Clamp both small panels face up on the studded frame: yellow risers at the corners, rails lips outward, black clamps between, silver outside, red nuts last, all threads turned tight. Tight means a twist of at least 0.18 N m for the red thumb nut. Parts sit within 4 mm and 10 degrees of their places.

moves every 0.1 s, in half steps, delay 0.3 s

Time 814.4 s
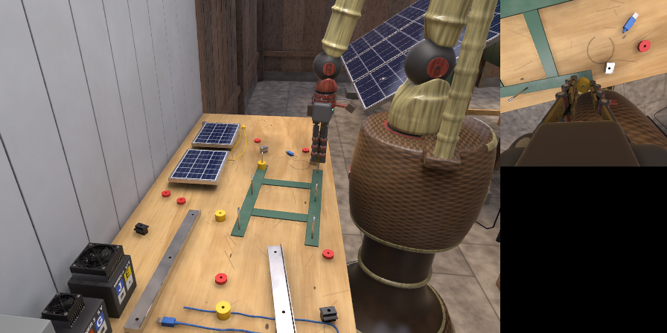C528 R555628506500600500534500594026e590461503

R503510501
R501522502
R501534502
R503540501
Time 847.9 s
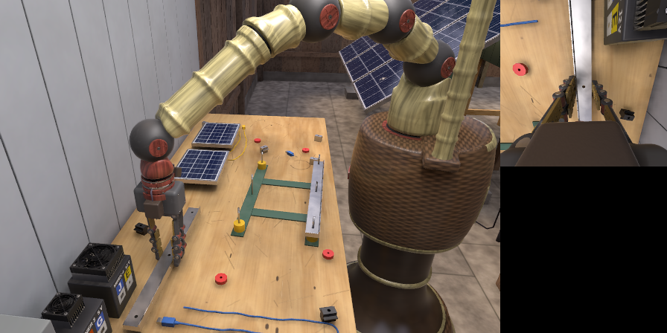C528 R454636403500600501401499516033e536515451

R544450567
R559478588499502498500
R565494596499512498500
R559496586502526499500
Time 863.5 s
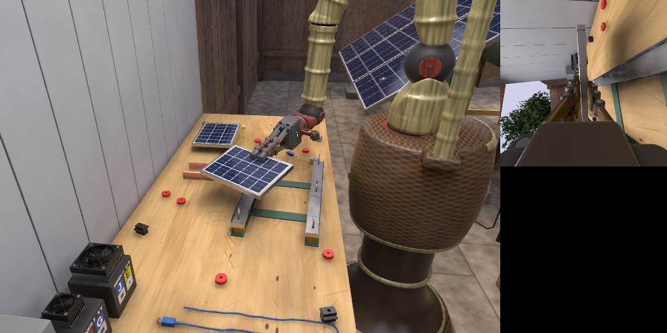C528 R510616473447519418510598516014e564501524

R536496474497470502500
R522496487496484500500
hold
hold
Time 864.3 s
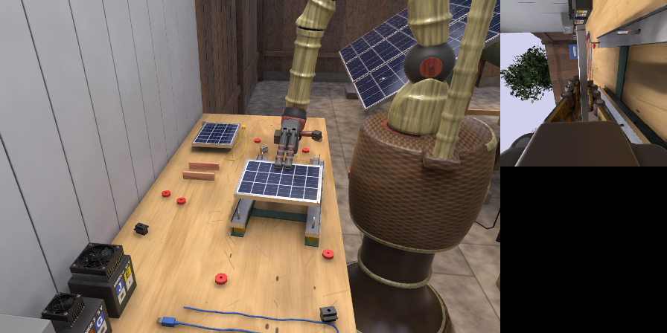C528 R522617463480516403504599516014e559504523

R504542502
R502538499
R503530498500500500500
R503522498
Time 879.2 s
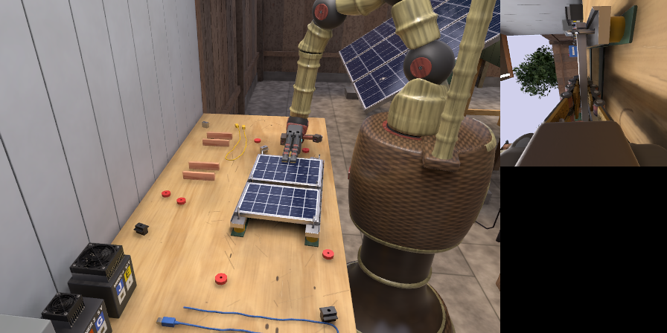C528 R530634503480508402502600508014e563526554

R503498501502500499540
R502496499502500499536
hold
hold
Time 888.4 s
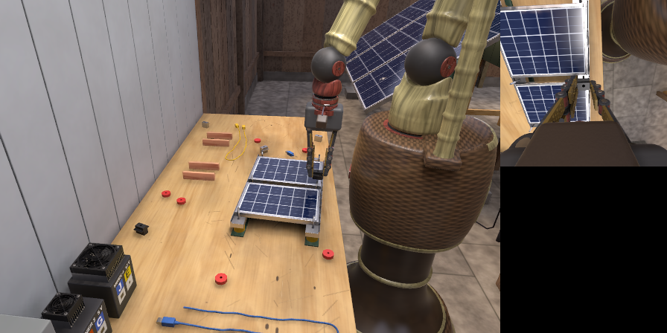C528 R546618464500600500598500481026e601464490

R503514501
R503518501
R503514501
hold
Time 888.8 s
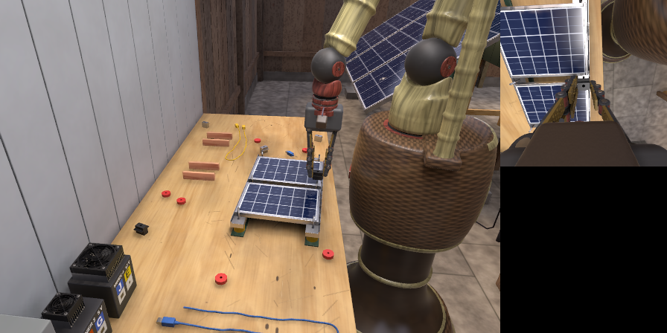C528 R547620464500600500598500481026e599464489

hold
R501496502
hold
hold
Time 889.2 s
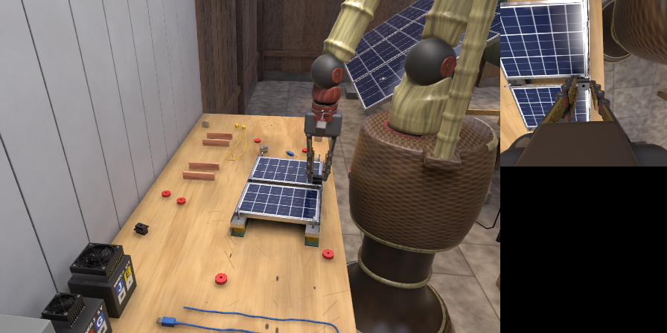C528 R547622464500600500598500481026e598465489

hold
R503508501
R503518501
R503522501e483516491
R502518503e487514494
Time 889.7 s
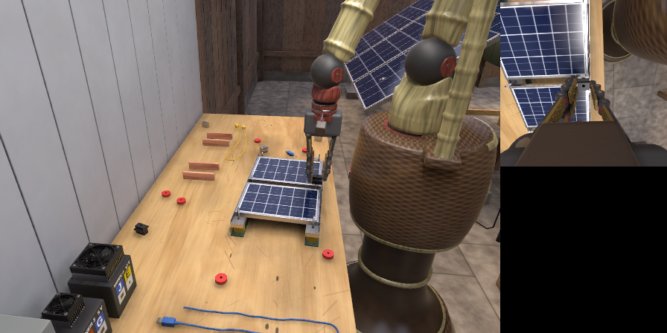C528 R546622464500600500598500480026e598465489

R504510502e493508495
Re495502496
R504496502500500500500
hold
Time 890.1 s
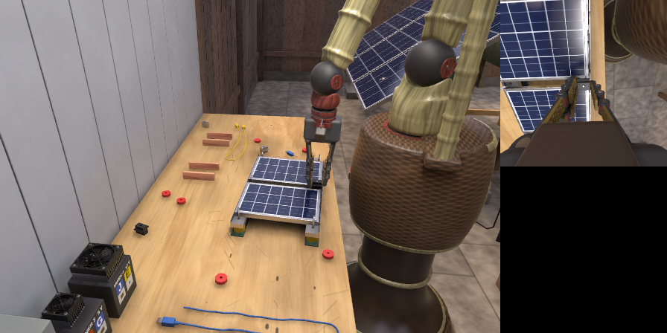C528 R546627464500600500598500481026e595468487

hold
R501502502500500500514
R501508502
hold
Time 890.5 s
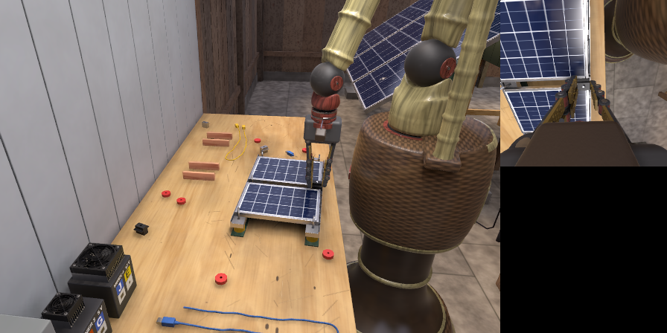C528 R546627464500600499598500480026e595468487

hold
hold
hold
R503498501
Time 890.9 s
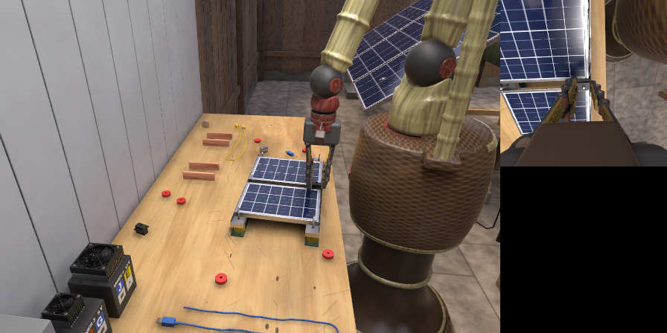C528 R546629464500600499598500480027e594469487

hold
hold
hold
R500478500
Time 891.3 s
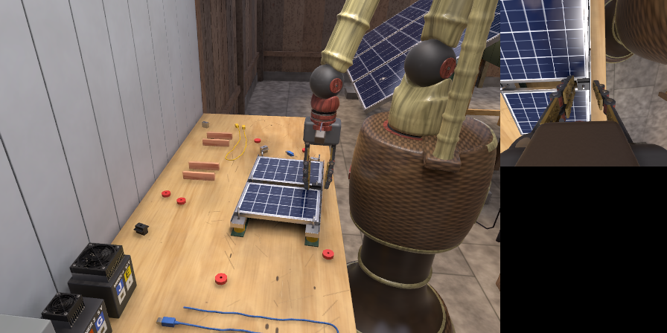C528 R546629464500600500598500480040e593469487

R493460500500500500511
R467450491500502500500
R438454481500504500500
R406472469500506500500
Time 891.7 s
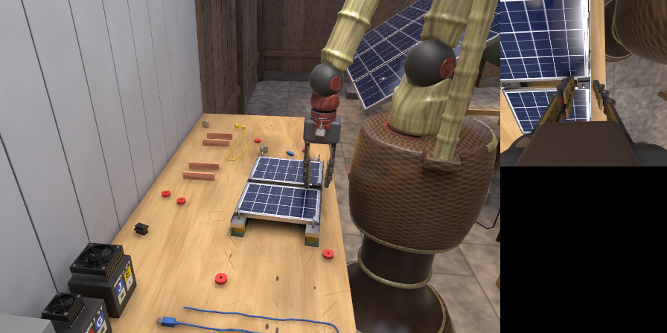C528 R546625464500600499598500480041e596467488

R388490466500508500500
R382498465500508500500
R382496465501508502500
R385496465501508502500
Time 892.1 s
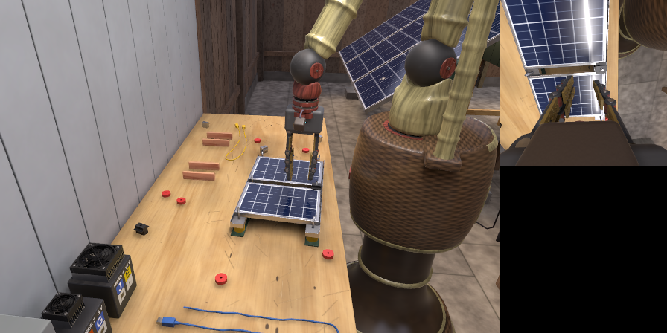C528 R531619460500600500597500477046e591467487

R385494465499508503500
R382496465499508503500
R382500465499508503500
R382510465499508503500
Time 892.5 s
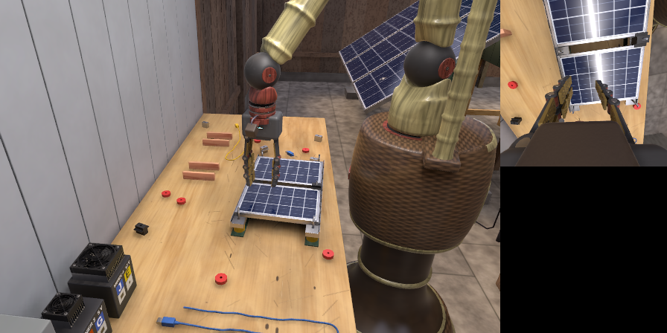C528 R505619452501600500596499471052e574474481

R385516465499508503500
R385520465499508503500
R385520465498508504500
R385522465498508504500
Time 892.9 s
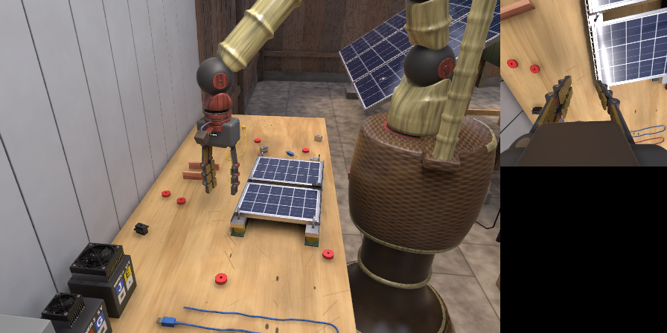C528 R479621444501600500594499466051e557485475

R387522464499508503500
R392522466499508503500
R401520470499508503500
R427512478
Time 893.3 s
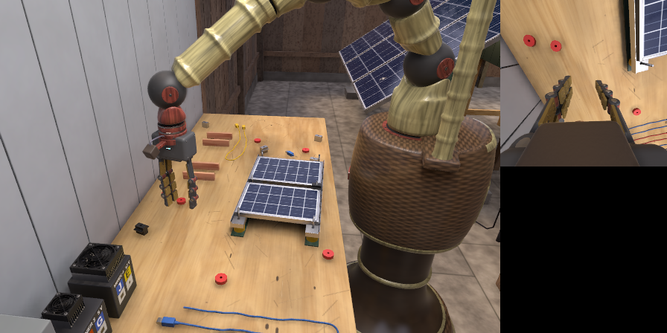C528 R450627435502600500591499459052e536507468

R452506486498504504500
R480498493
hold
hold
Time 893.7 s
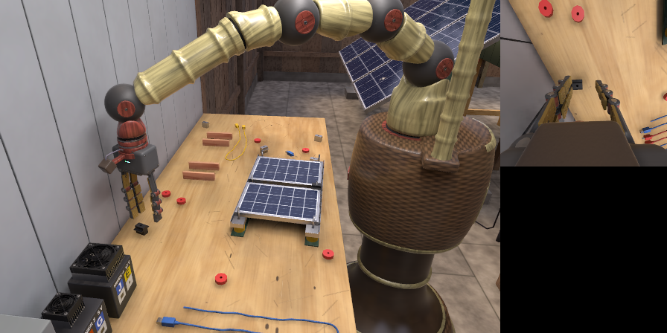C528 R433631430502600500590499456052e526525465

R503498501
hold
R501500502501500502492
R497510502
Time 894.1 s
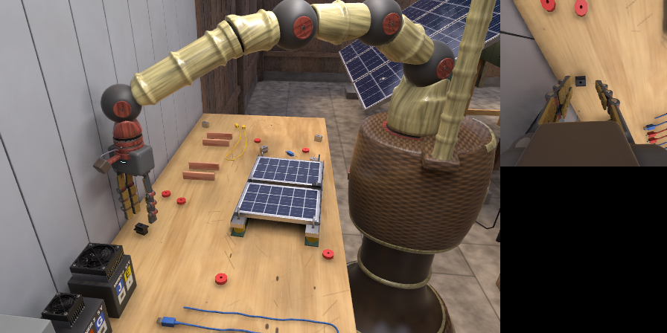C528 R432630430500600499589499455052e526526465

R494522501
R494530501
R497528502
R501518502500500500468
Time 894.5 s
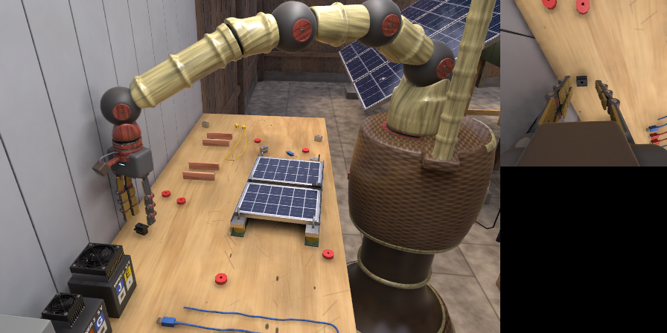C528 R431634430500600500589500455051e525529465

R504506502
Re499532498
hold
hold
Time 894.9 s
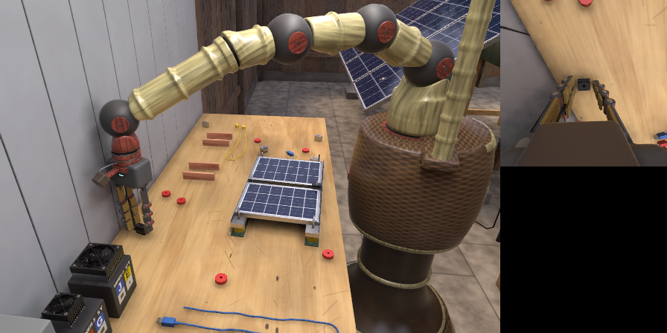C528 R430639430501600500589500455033e523534465

hold
hold
hold
hold
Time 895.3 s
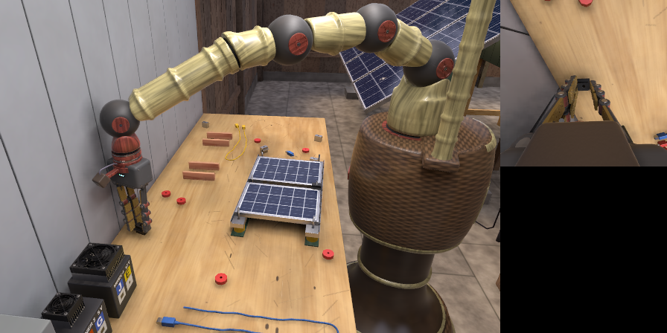C528 R430639430500600500589500455027e524534465

R505492501
hold
hold
hold
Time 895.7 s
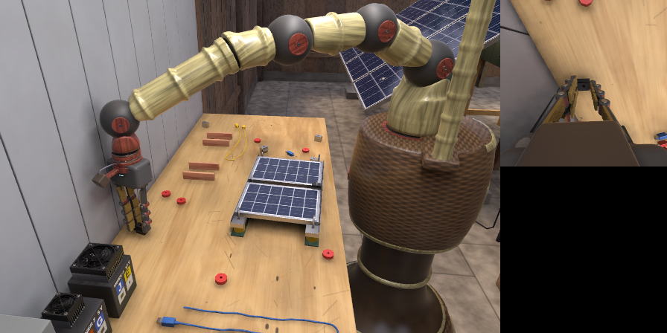C528 R430639430500600500589500455026e524534465

hold
R504480502
R510464506
R529446518499498503500
R553442531500494500500
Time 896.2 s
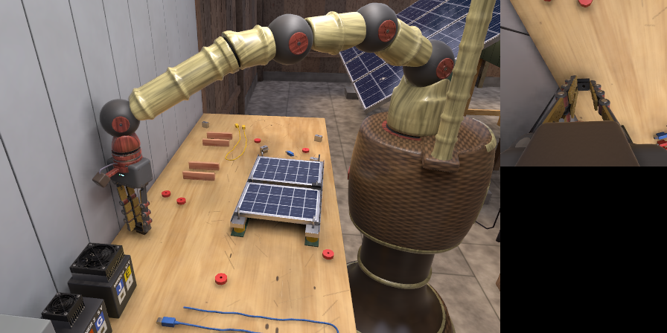C528 R430638430501600500589500455026e524533465

R576448546500492500500
R592466558501490497500
R599476563501490497500
R598474561501490497500
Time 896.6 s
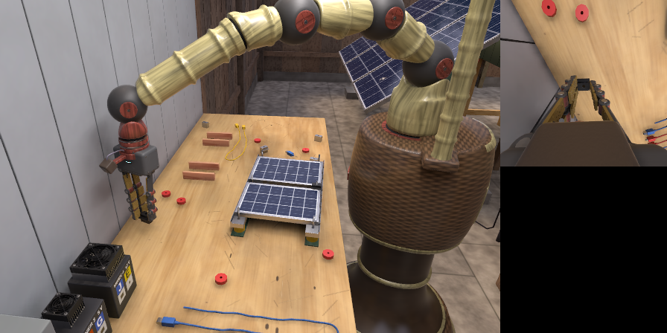C528 R436630433499600500590501457026e529520467

R599474558502488499500
R599474558502488499500
R600476560501490497500
R598476561501490497500
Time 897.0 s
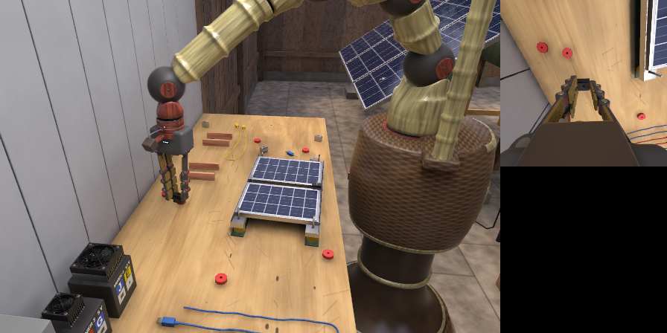C528 R456624446499600500593501464026e542499474

R598476561501488497500
R595478560501488497500
R591486556501490497500
R583494551501492497500
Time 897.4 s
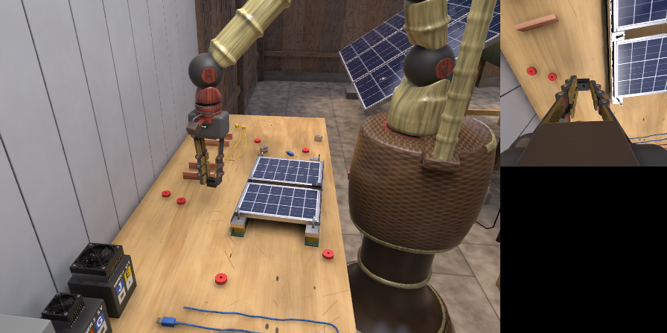C528 R477620458499600500596501471026e556484482

R562500538502494499500e522478515
R540502525502496499500
R519500512
hold
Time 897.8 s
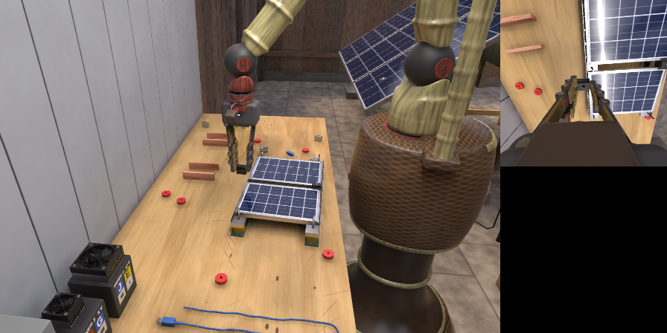C528 R498617471499600499598500479026e571474489

hold
hold
R503502501500498500500e500514500
R503508501
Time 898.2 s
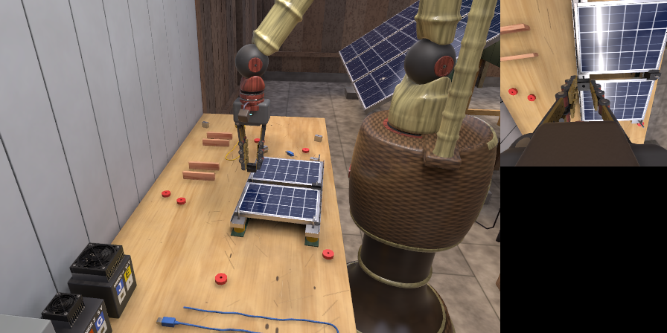C528 R501618473500600500598500480026e572473489

R504510500
R500506500
R503510501
R503508501
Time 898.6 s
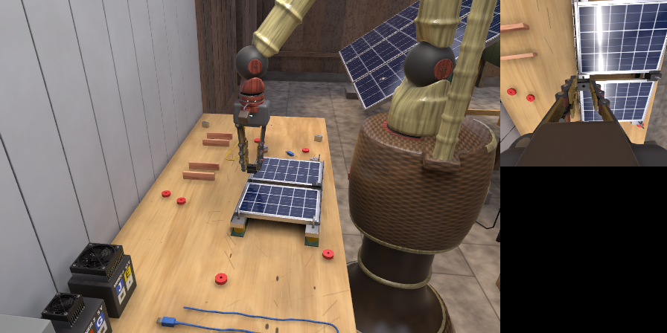C528 R501620473500600500598500481026e572475489

hold
hold
hold
hold
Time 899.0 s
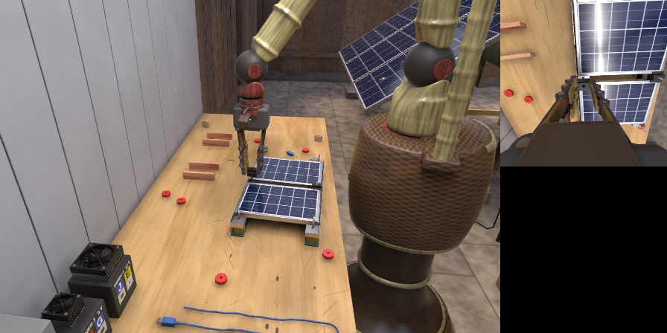C528 R501622473500600500598500481026e571476489

hold
R501498502
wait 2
R501496502
hold
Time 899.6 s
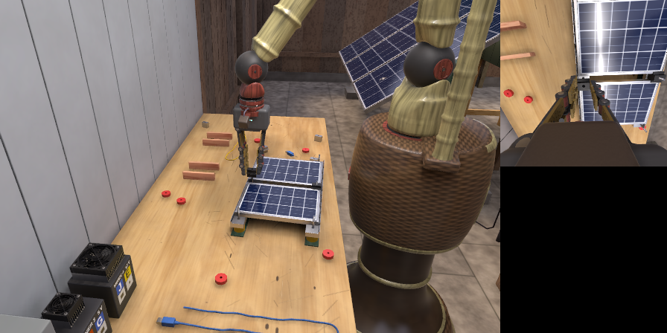C528 R501622473500600500598500481026e571476489

R503498501
R502508499
R502518499
R503520501
R503516501
hold
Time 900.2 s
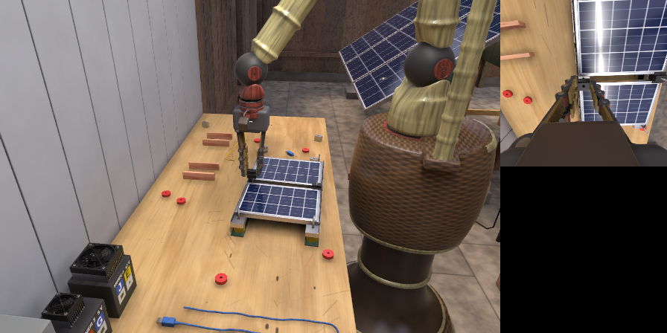C528 R501624473500600500598500481026e569477489

hold
R504502502
R504492502
hold
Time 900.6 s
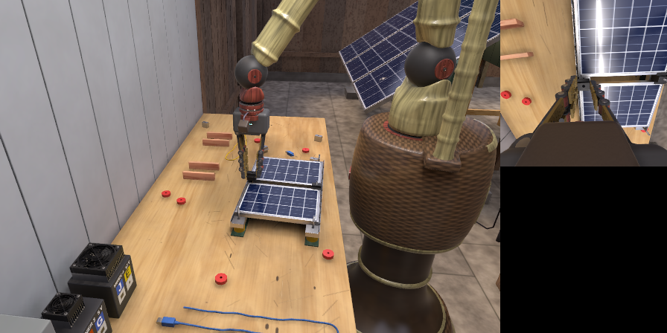C528 R501625473500600500598500481026e568478489

hold
R504500502
R504506502
R503506501
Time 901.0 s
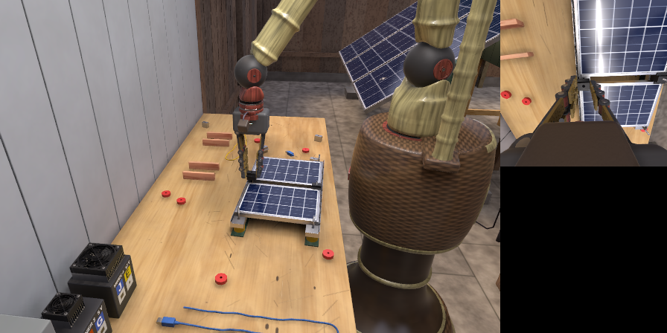C528 R501624473500600500598500481026e569477489

hold
hold
hold
R504496502
